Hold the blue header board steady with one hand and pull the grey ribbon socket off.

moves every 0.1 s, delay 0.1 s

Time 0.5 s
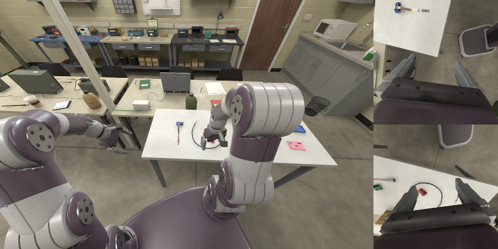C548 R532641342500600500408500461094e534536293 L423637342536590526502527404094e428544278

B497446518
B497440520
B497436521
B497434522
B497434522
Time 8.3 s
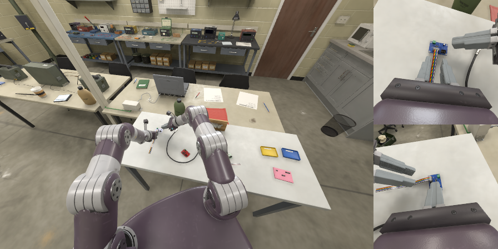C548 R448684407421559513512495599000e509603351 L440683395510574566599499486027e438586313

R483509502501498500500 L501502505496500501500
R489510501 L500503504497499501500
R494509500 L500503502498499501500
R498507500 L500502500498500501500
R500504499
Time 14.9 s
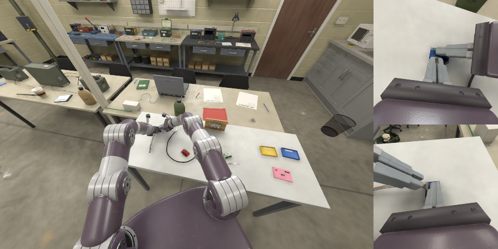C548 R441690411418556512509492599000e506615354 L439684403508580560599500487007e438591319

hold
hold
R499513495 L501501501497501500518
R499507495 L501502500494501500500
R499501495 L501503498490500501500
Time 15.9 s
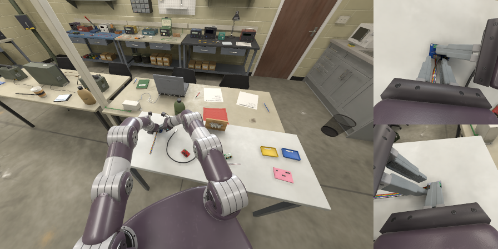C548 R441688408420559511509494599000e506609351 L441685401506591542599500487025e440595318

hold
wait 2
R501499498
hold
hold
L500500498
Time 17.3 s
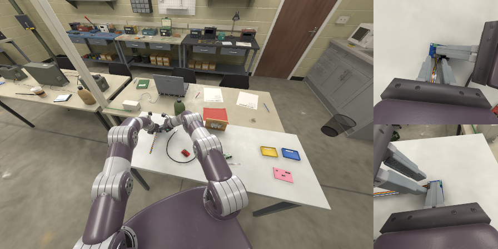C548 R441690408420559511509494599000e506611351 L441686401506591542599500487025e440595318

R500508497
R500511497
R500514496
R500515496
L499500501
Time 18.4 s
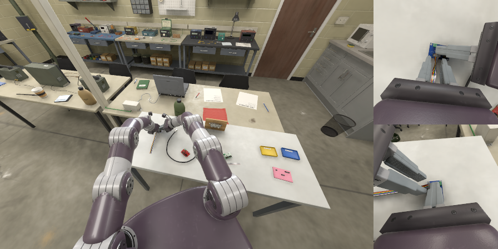C548 R441690409418557512509492599000e506613353 L440688403505591542599500487025e440599321

L500508506
L500504504
hold
hold
L499501501500500500483
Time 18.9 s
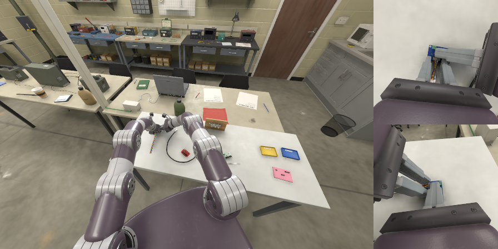C548 R441690409418556512509492599000e506613353 L441690404505591542599501487025e440603321

hold
hold
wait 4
L499501502
L499501503
L498502505
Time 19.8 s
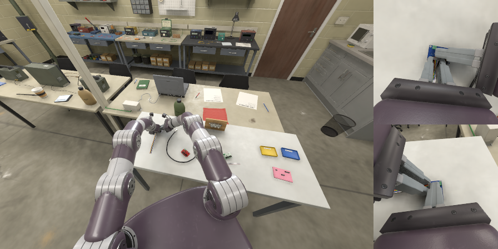C548 R441690410418556512509492599000e506613354 L441690404505591542599501487017e440603322

hold
R500519495
hold
hold
R500520495 L499501504
L499500503
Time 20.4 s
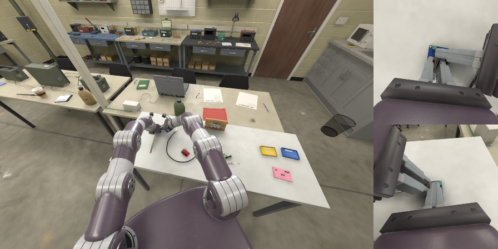C548 R441690410418556512509492599000e506614354 L441690405505591541599500487017e440604322

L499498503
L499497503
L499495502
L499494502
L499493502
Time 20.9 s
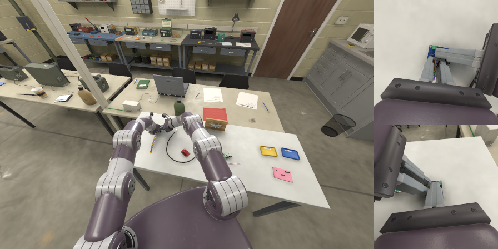C548 R441690409418556512509492599000e506613353 L441690404505591541599501487017e440603321

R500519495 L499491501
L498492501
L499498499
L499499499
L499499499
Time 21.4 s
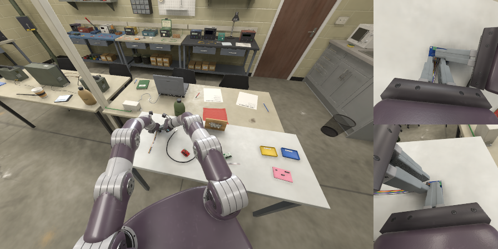C548 R441690410418556512509492599000e506613353 L440686404505590542599501487018e440599321

L499500499
L499500500
hold
hold
hold
hold
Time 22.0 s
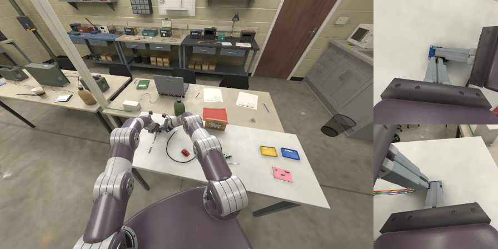C548 R441690410418556512509492599000e506613353 L440686404505591542599501487005e440599321

hold
L499501501500500500521
hold
hold
hold
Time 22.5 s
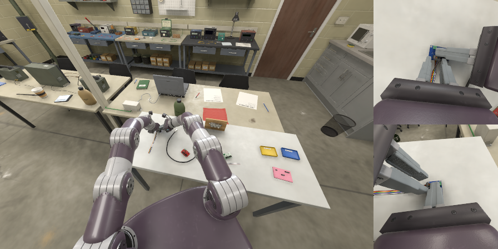C548 R441690410418556512509492599000e506613353 L440686404505590542599501487026e440598321

L500502501501500499500
L502507501507501498500
L503511501513501497500
L502511502513500497500
L498508504509499499500
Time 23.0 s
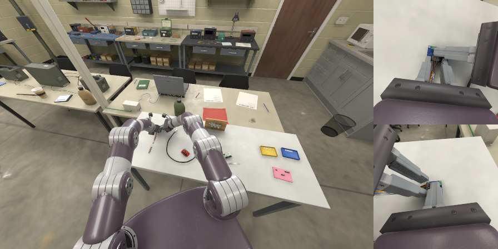C548 R441690410418556512509492599000e506614353 L441688404508584553599499486026e439596320

L497506503
L498502502502500500500
hold
L499501501500500500482
hold
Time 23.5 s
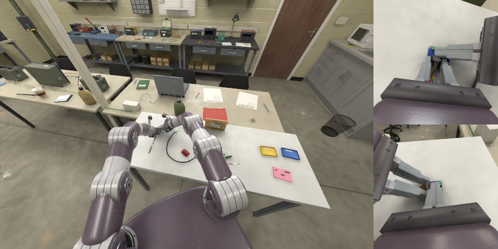C548 R441690410418556512509492599000e506613353 L441690404508581558599500487026e439597320

hold
hold
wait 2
L500500500
L500499499
L500497498
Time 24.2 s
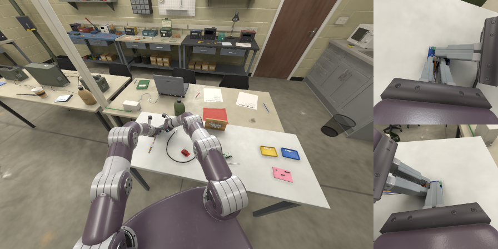C548 R441690410418556512509492599000e506613353 L441690404508581558599500487017e439596320

L499496499
L498496498
L497496497
L496496497
L496497498
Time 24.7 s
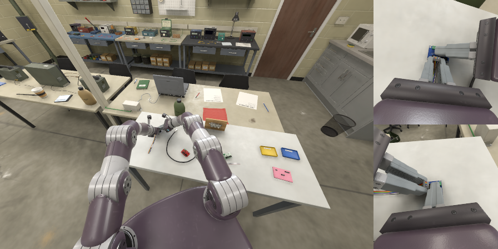C548 R441690410418556512509492599000e506614353 L440687402508581558599500487017e439593319

L497498500
hold
hold
hold
L498500503497501499500
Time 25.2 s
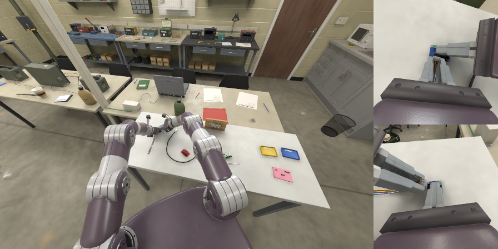C548 R441690410418556512509492599000e506613353 L440686402508581558599500487017e438592319

L492500504492501500500
L487501504490500501500
L485503503490499502500
L484507504487499503500
L483512504484500503500
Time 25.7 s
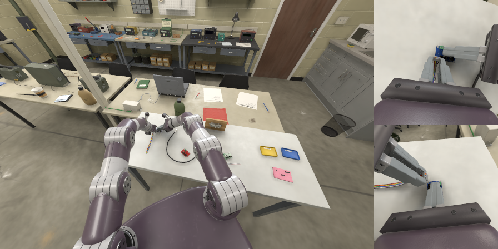C548 R441690410418556512509492599000e506613353 L434687404507590543599499486017e436600321

L488514502486500503500
L495512499491500502500
L499507499496500501500
hold
hold
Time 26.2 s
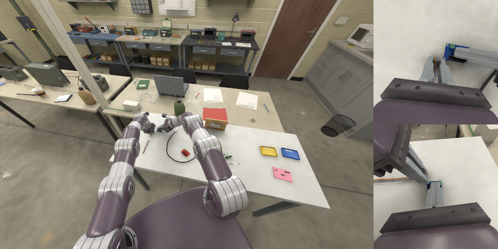C548 R441690410418556512509492599000e506613353 L431691403504596529599500486017e435617321

L500501501500500500515
L500501501499500500513
hold
R500515495 L499498501
R500510495 L499492501
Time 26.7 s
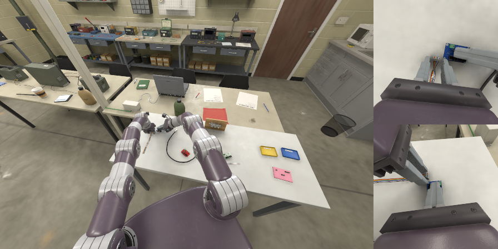C548 R441690409418557512509492599000e506613353 L431691403504596528599500486030e436618321

R501501495 L499484501501500500500
R502490495 L500477499503500499500
R504479495498501499500 L501472497508500498500
R506472496498501499500 L501470495513500498504
R509474496497501499500 L501470492516500498500
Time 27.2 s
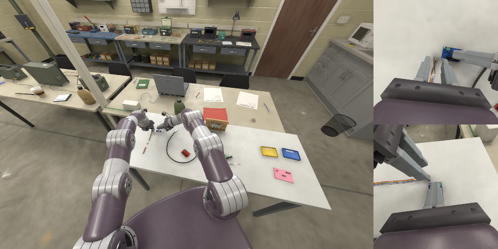C548 R443683407420559511510495599000e507603351 L431679402506592539599500486034e435595317

R512476497497501500500 L501472491517500497507
R512481497497501500500 L500477491515500497500
R511486497498501500500 L497484491512500498500
R510489497498501499500 L498487491509500498500
R510490498499501499530 L498488491509500499504
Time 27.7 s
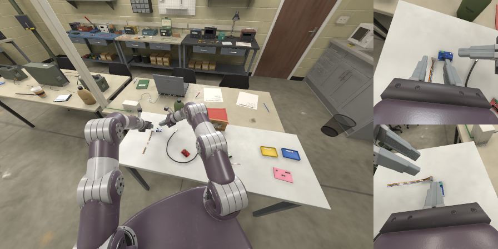C548 R449674406420560510513500599000e511593350 L431668398509579561599499486041e434577311

R510491497499501500500 L499488491509500499500
R510492497 L498490490508500499500
R507495498499500500500 L498494493506500499500e497496496
L499498497e499501499
Le500503501
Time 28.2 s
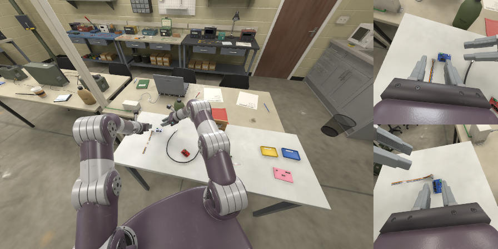C548 R453670406421560510514501599030e513589350 L430664395510571570599500487045e432572308

Le500502501
hold
hold
hold
hold
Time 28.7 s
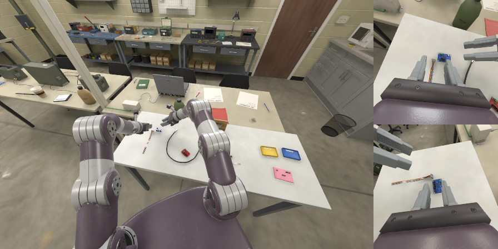C548 R453670406421560510514501599030e513589350 L430664395510571570599499486045e432572308

hold
hold
hold
hold
hold
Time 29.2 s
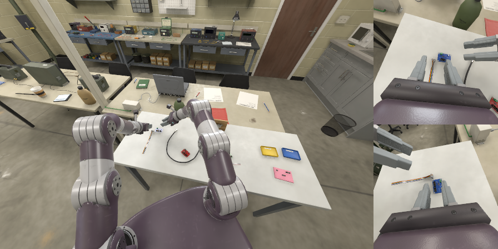C548 R453670406421560510514501599030e513589350 L430664395510571570599499486045e433572308

done
